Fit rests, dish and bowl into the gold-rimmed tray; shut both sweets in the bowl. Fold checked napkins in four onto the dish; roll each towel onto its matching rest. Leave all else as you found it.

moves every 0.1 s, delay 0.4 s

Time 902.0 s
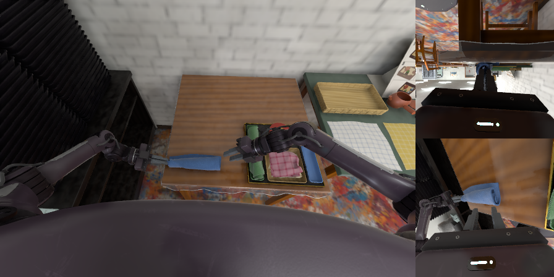C560 R522660318429571504570570486030e616591259 L456679320593537495508492599004e395597269 E503560

R500500499530470499500
R500503499521479501500
R500507499512489503500
R499511498510492504500
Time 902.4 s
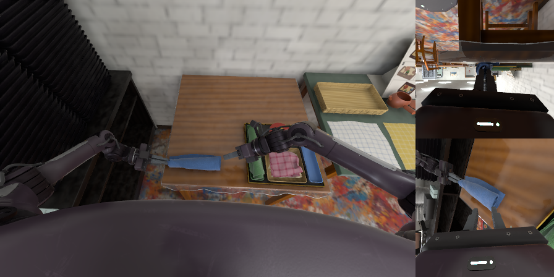C560 R522660317429571504562560551030e617588260 L456679320593537495508492599004e395597269 E503560

R498514497511491506500
R497515497512490506500
R498515497512490506500
R498514498513490506500
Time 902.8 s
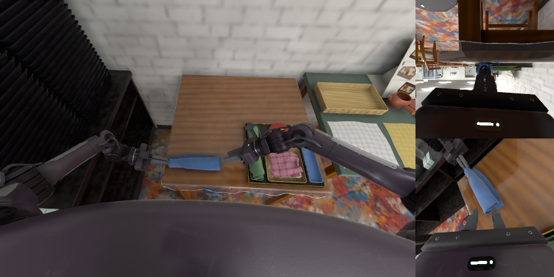C560 R521661317427569504540537584030e618587261 L456679320593537495508492599004e395597269 E503560

R498514498513491506500
R498515497513491506500
R498515498513492506500
R498511498511494505500
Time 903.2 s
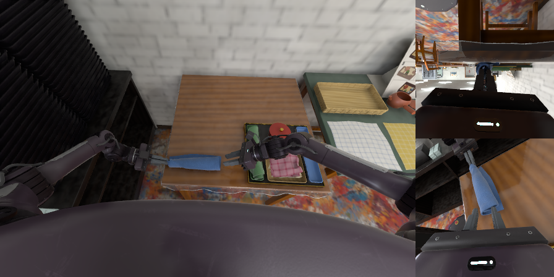C560 R520668316421561504524524594030e616590260 L456679320593537495508492599004e395597269 E503560

R499507498508496503500
R500504499
R500501499
R500499499500500500500
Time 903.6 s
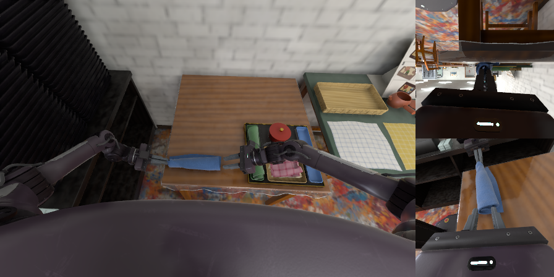C560 R519675316415553504509506599030e614593261 L456679320593537495508492599004e395597269 E503560

hold
hold
R500501501500500501481
R498503503
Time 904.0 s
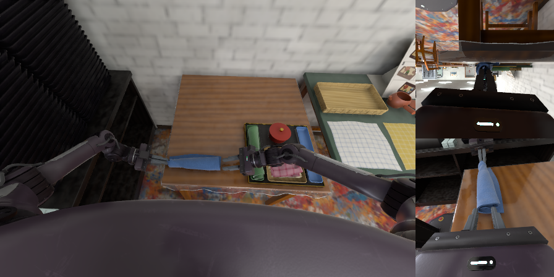C560 R519677316414550505505500600030e613594261 L456679320593537495508492599004e395597269 E503560

R496505504500500502500
R496507505500500502500
R497506504500500502500
R498503503
R499501501
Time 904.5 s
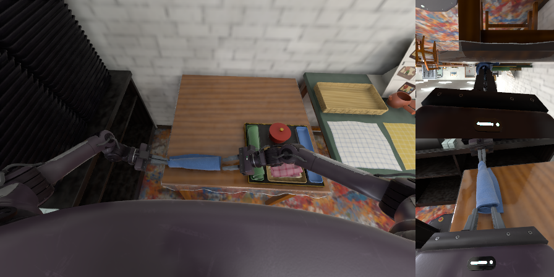C560 R518678316413549504505500600030e612595262 L456679320593537495508492599004e395597269 E503560

hold
hold
R499500499
R498500499
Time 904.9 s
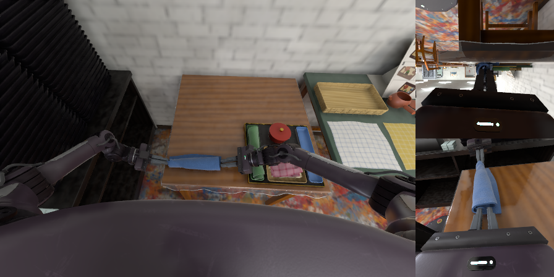C560 R517680318412547504505500600011e609597264 L456679320593537495508492599004e395597269 E503560

R497500499
R496499500
R496497500
R497495499
R499495499
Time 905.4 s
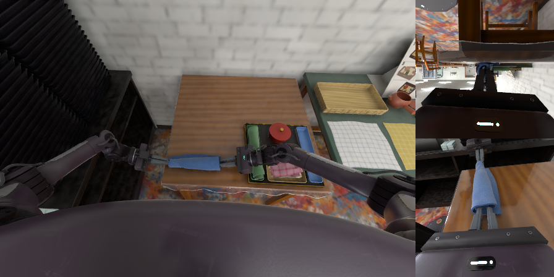C560 R516680319412547504505500600011e608597264 L456679320593537495508492599004e395597269 E503560

R499495499
R498495500
R498495500
R497496499
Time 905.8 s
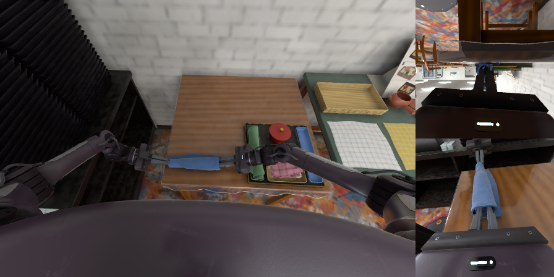C560 R515680319412547504505500600011e608597264 L456679320593537495508492599004e395597269 E503560

R496498498
R496499498
R498499499
hold
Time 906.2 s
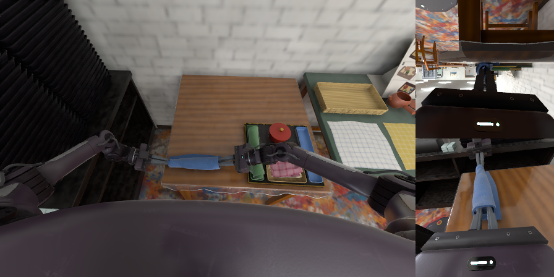C560 R514678319412547504505500600011e609597264 L456679320593537495508492599004e395597269 E503560

hold
hold
R500500499501500500528
R500500498
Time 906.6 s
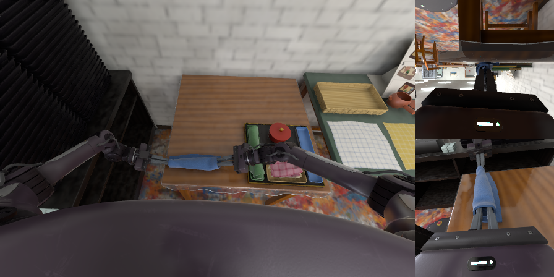C560 R513677318412547504505500600011e608597264 L456679320593537495508492599004e395597269 E503560

R500501497
R500501497
R500501497
hold
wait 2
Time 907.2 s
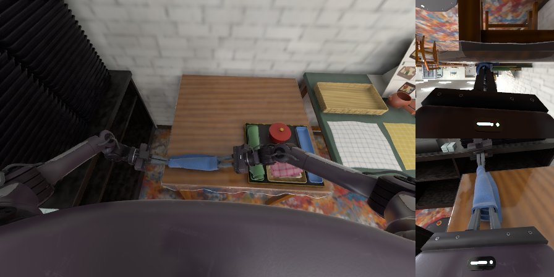C560 R512678318412547505505499600027e609597264 L456679320593537495508492599004e395597269 E503560

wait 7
R500500498 L501500499
R499500498 L502500499
R498501499 L504500499
R497501499 L505499499
L504499499
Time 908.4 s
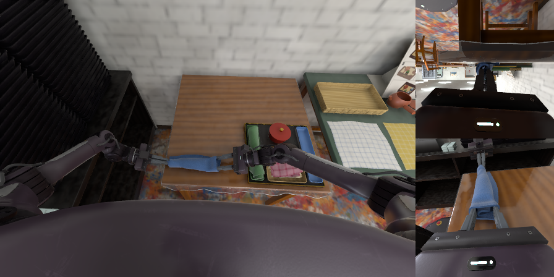C560 R512678317412547505505499600039e609597264 L456679320593537495508492599004e395597269 E503560

R499500499 L503500499
hold
hold
hold
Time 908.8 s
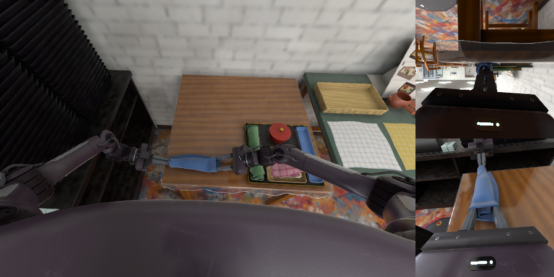C560 R512678317412547505505499600039e608598264 L457679320593537495508492599004e396598268 E503560

R500500499500500500495
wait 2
R500499499500500500495
R500499499500500501495
R500500500500500501495
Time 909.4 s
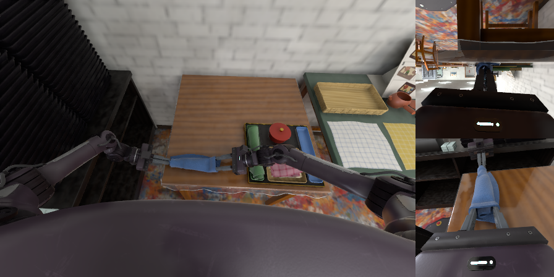C560 R511679317412547505505499600039e608598264 L458679320593537495508492599004e396598268 E503560

R500500500500500500495
R500499499500500500495
R501499499500500500495
R501499499500500500495
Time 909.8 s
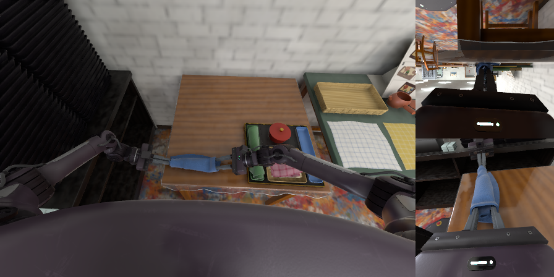C560 R511679317412547505505499600029e608598264 L458679320593537495508492599004e396598268 E503560

R500499499500500500495
R500500499500500500495
R500500499500500500496
R501499499500500500497
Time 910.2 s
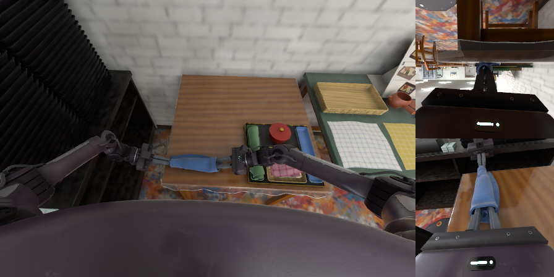C560 R511679317412547505505500600019e608598264 L458679320593537495508492599004e396598268 E503560

hold
R500500500500500500497
R500500500
hold
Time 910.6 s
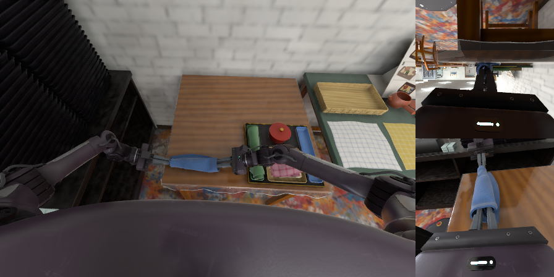C560 R511679317412547505505500600010e608598264 L458679320593537495508492599004e396598268 E503560

hold
R500500499501500500497
hold
hold
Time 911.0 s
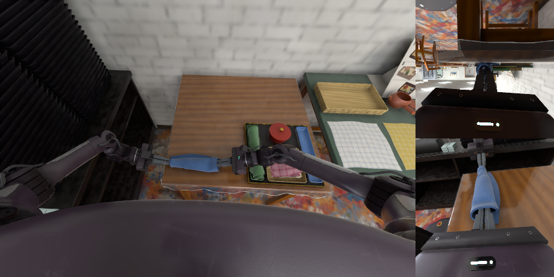C560 R511679317412547504505500600003e608598264 L458679320593537495508492599004e396598268 E503560

R500500499500500500505
hold
hold
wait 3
R501499500
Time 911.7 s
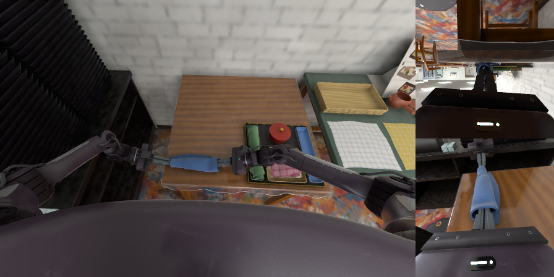C560 R511679317412547505505499600003e608598264 L458679320593537495508492599004e396598268 E503560

hold
hold
hold
hold
hold
R500500499
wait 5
R501499499 L500500499
R502499499 L499500499
R503499500 L498499499
R503498500 L496499499
R503498500 L496500499
L498500499
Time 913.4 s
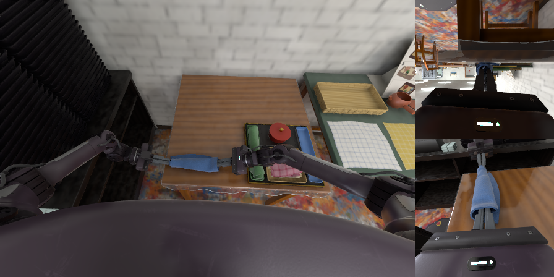C560 R511679317412547505505499600003e608598264 L458679320593537495508492599004e396598268 E503560

hold
hold
hold
hold
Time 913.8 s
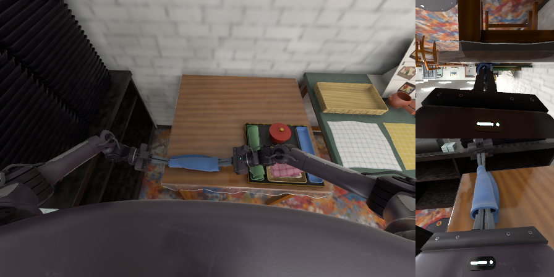C560 R512678318412547505505499600003e608598264 L456679320593537495508492599004e395598269 E503560

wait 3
R501499499496502499500
R501499499493504499500
R501500499490505499500
R501500499487507498500
R500499499486508498500
R501499499487508498500
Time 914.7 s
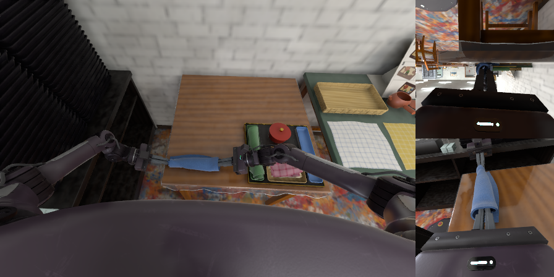C560 R512678318412547505507503600003e608598264 L456679320593537495508492599004e395598269 E503560

R501499499487508498500
R501499500486508498500
R500499500487508498500
R500500499487508498500
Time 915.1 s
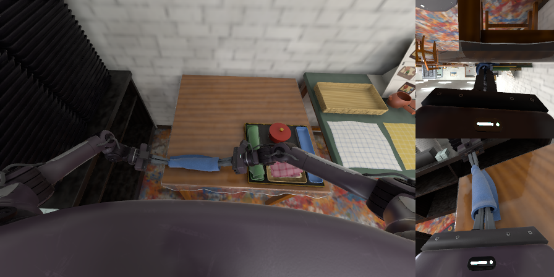C560 R512678318414550505518521596003e608598263 L456679320593537495508492599004e396598269 E503560

R500499499487508498500
R501499499487509497500
R500499499487509497500
R501499499487509498500
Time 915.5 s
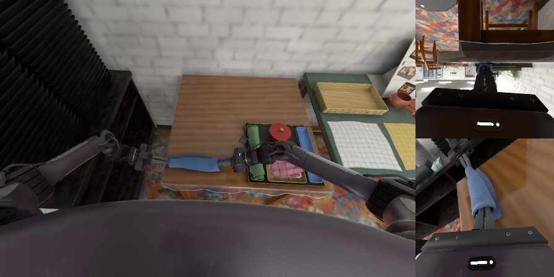C560 R512678318416554505530539587003e608599262 L456679320593537495508492599004e396598269 E503560

R501500499487509498500
R500499499488509498500
R500499499488509497500
R500499499488509497500
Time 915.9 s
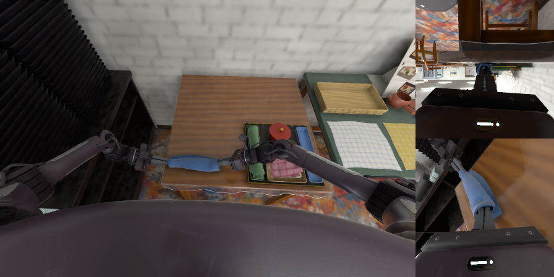C560 R512678318419558504542554572003e608599262 L456679320593537495508492599004e396598269 E503560

R500499500488510498500
R500500499488510498500
R501500499488510498500
R501499499488510497500
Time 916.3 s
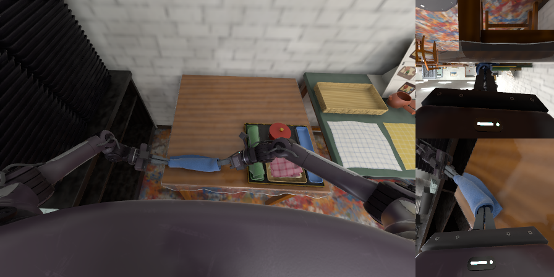C560 R513678318421562504554565554003e608600261 L456679320593537495508492599004e395598269 E503560

R500499499488510498500
R500499499488510499500
R501500499488510499500
R500500499488511498500
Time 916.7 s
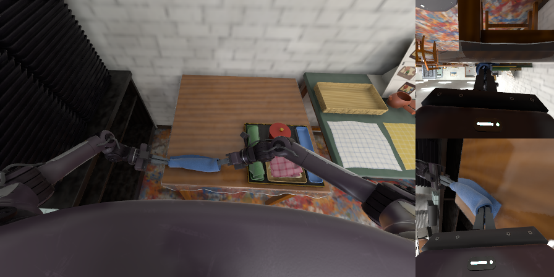C560 R513678318425566504564571529003e607601260 L456679320593537495508492599004e395598269 E503560

R500499500489511498500
R500499499489510499500
R500500499489511499500
R501500500489511499500
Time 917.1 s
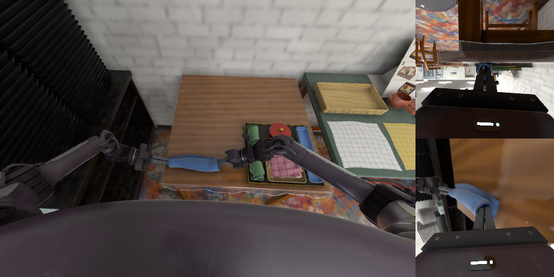C560 R513678317426567504567573508003e606602260 L456679320593537495508492599004e396598269 E503560

R501499499489511499500
R500499499489511498500
R500499499489511498500
R500499499489511499500
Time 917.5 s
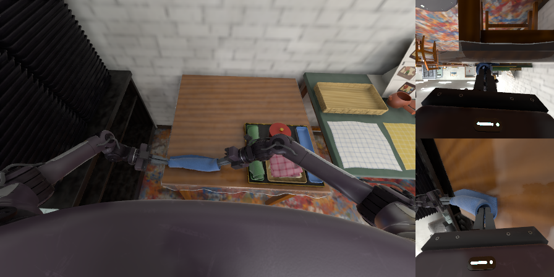C560 R512678318428570504568571484003e605603259 L456679320593537495508492599004e396598269 E503560

R500500499489511499500
R500500499489511499500
R500500499489512499500
R500499499489512500500
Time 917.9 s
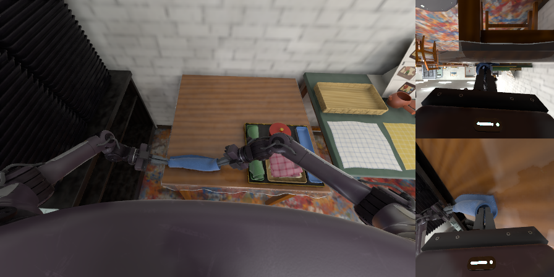C560 R513678318431572504565565461002e604604259 L456679320593537495508492599004e396598269 E503560

R501499499490511500500
R501500500490511500500
R500499500489512500500
R500499499489512500500
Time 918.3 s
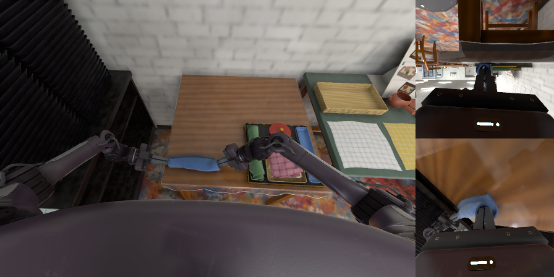C560 R512678317432573504557556440002e603606258 L456679320593537495508492599004e396598269 E503560

R500500498492509500500
R500499499495506500500
hold
hold
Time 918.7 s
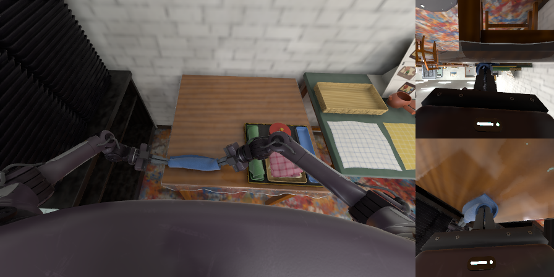C560 R513678318433574504545545422002e602607257 L456679320593537495508492599004e396598269 E503560

hold
hold
hold
hold
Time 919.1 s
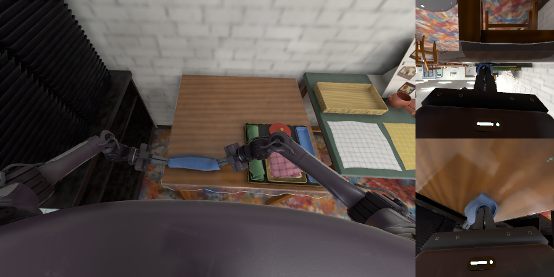C560 R512678317433574504539539417002e601607256 L456679320593537495508492599004e396598269 E503560

R501500499498502500500
R502500499496504500500 L499499499
R502500499496505500500
R502500499497504500500 L499500500
R501500499498502500500
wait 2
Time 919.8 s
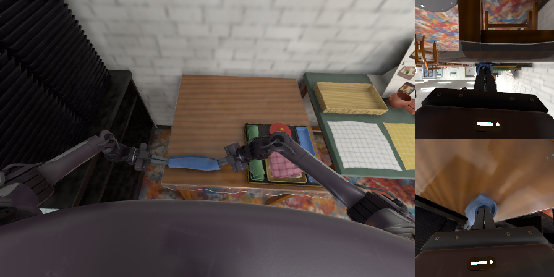C560 R513678318433574504536536414002e601608256 L456679320593537495508492599004e395597269 E503560

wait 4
R501500499497503501500
R501500499495506501500 L500499499498499500500
R500500499492509500500 L500499499497499501500
R500499500490511500500 L500500499497499501500
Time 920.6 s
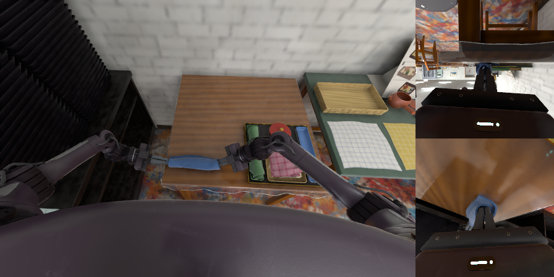C560 R513678318433574504533534412002e601608256 L456679320593537495508492599004e396597269 E503560

R500499500490512501500 L500500499497498500500
R500500499490512501500 L501500499497498500500
R501500499490511501500 L501499498496499501500
R501500499489511500500 L501499498496499501500
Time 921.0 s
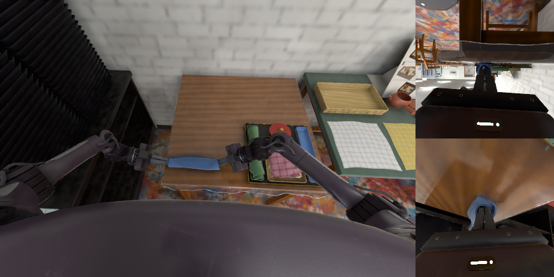C560 R513678317433574504526528407002e601608255 L456679320593537495508494600004e396597269 E503560

R501500499489512500500 L500500499495498501500
R500500499490512501500 L500500499493497500500
R500499499490511501500 L501499499493497500500
R500499499490511501500 L501499499494498501500
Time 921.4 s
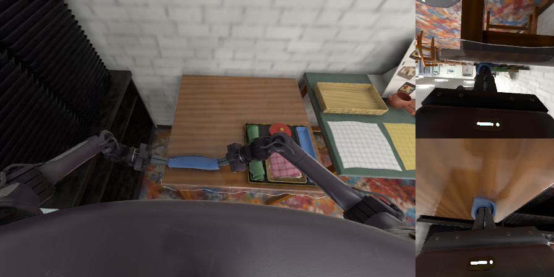C560 R513678318433574504508513401002e600610254 L456679320593537495505499600004e396598269 E503560

R500500499490512501500 L501499499495498501500
R501500499489512502500 L500499499495498501500
R501499499489511502500 L500500499495498500500
R500500499490511501500 L501500499495498500500
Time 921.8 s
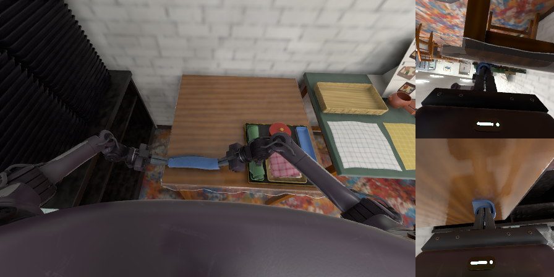C560 R513678318433574504491496401002e598611253 L456679320593537496501508600004e396598269 E503560

R500500500490512501500 L501499499495498501500
R500500499489512501500 L501499498495498501500
R501499499489511501500 L501499498495498500500
R501499499490511502500 L501500499495498500500
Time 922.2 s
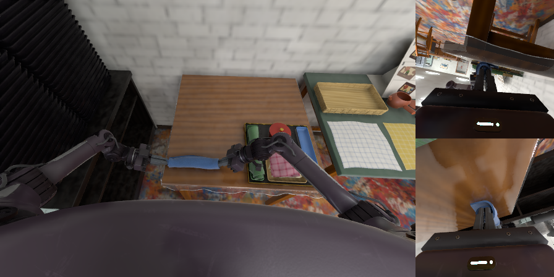C560 R513678317432573503474480406002e597612252 L456679320593537496498516599004e397599269 E503560

R501500500490511502500 L501499500495498501500
R500500499489511501500 L501499499495498501500
R500500499489511501500 L500500498494497500500
R501499499489511502500 L500499499492497500500
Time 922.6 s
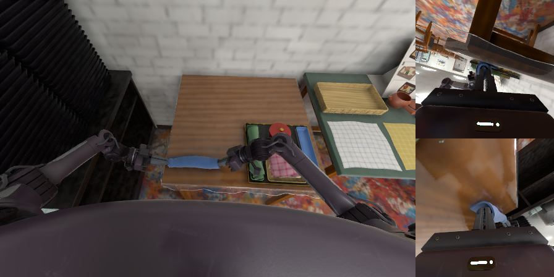C560 R513679317431573504458465416002e595614251 L456679320593537496495523597004e397599269 E503560

R501499499489511502500 L501499499492497501500
R500500499489511502500 L501499499493497501500
R500500499489511503500 L501499498494498500500
R501499499489511503500 L500499499495498500500e500498504
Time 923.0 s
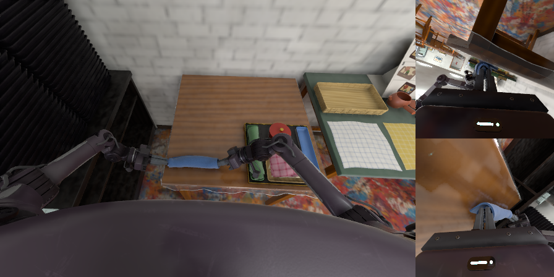C560 R513679317431572504446451431002e594615250 L456679320593537496492531595004e397600268 E503560

R501499499489511502500 L500499500495498501500
R500499500489511502500 L500499499494497501500
R500500499489511502500 L501499498494497500500e499499502
R501499499490510502500 L501499499494498500500
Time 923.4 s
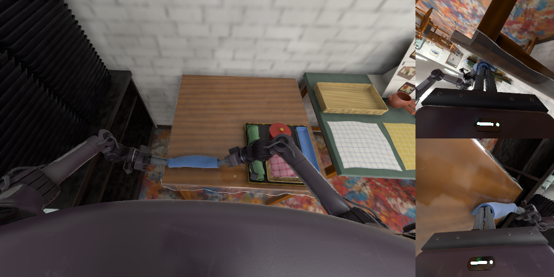C560 R513679317428570503438439451002e592616249 L456679320593537495488541590004e398600269 E503560

R501500499492508502500 L501499500495498501500
R501500499494505502500
R501499499497503501500
L500499499499500500500
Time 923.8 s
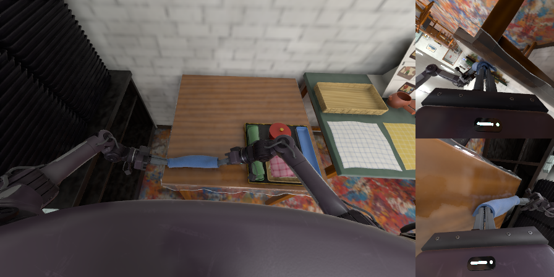C560 R513679318427568504434430473002e590617247 L456679320593537496484549586004e397599268 E503560

hold
hold
hold
R501500499500500501500
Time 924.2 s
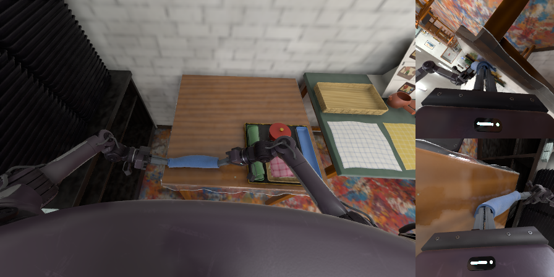C560 R513679317426567504434427485002e589618246 L456679320593538496483552583004e397599268 E503560

R501500499500500503500
R502500499500500505500
R503499499500500505500
R503499500500500504500 L500499498
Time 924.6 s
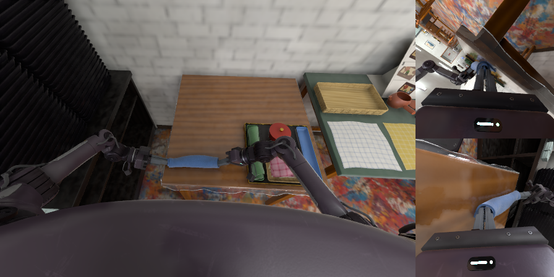C560 R513679317426567504434427485002e590618246 L456679320593537495483553583004e397599269 E503560

R502500500500500503500
hold
hold
hold
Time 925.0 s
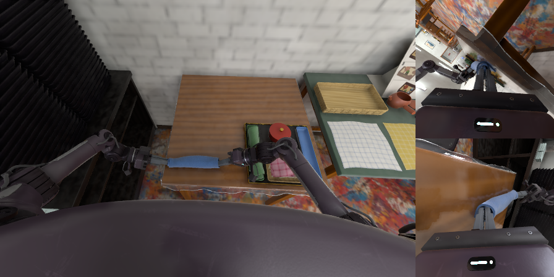C560 R514679317422562504438423485002e590618246 L456679320593537495483553583004e397599269 E503560

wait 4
R501499499
R502499499 L500499499
hold
R502499499 L500499499
hold
hold
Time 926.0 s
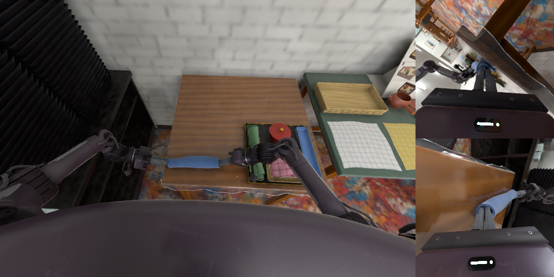C560 R514679318420560504440421485002e590618246 L456679320593537495483553583004e397599269 E503560

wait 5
R502500499 L499499499
hold
R503499499 L499499499
L499499499
hold
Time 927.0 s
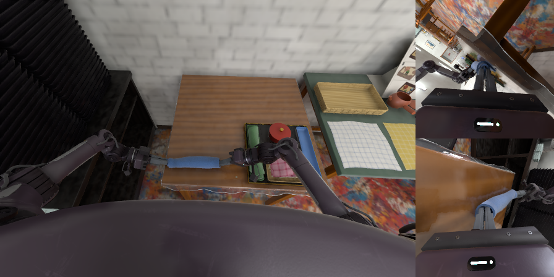C560 R515679318420560504440421485003e590617246 L455679320593537495483553583004e397599269 E503560

hold
hold
hold
hold
